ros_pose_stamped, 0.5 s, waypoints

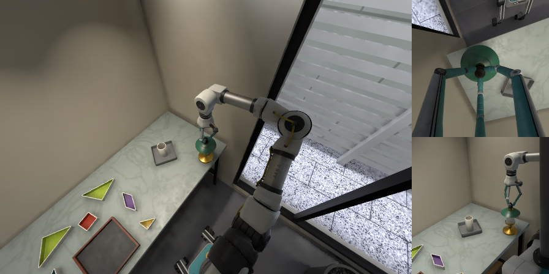R 498 -439 217, 0 0 -100, 65 76 0, 21, tips 0 -18 198, 13 8 199, -15 9 199. Base. Camera 129 -62 975, 41 -42 -81, -72 -70 0
pose: {position: {x: 0.4982, y: -0.4390, z: 0.2171}, orientation: {x: -0.346, y: -0.938, z: -0.001, w: 0.000}}
gripper: {position: 0.0210}
thumb: {thumb_x: 0.0000, thumb_y: -0.0175, thumb_z: 0.1981}
index: {index_x: 0.0135, index_y: 0.0085, index_z: 0.1991}
middle: {middle_x: -0.0150, middle_y: 0.0086, middle_z: 0.1992}
base: {forward: 0.0000, left: 0.0000, turn_left: 0.000}

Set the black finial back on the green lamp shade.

pose: {position: {x: 0.4991, y: -0.4397, z: 0.2166}, orientation: {x: -0.173, y: -0.985, z: 0.000, w: -0.002}}
gripper: {position: 0.0277}
thumb: {thumb_x: 0.0000, thumb_y: -0.0205, thumb_z: 0.1983}
index: {index_x: 0.0158, index_y: 0.0097, index_z: 0.1993}
middle: {middle_x: -0.0185, middle_y: 0.0105, middle_z: 0.1995}
base: {forward: -0.0001, left: -0.0002, turn_left: 0.000}
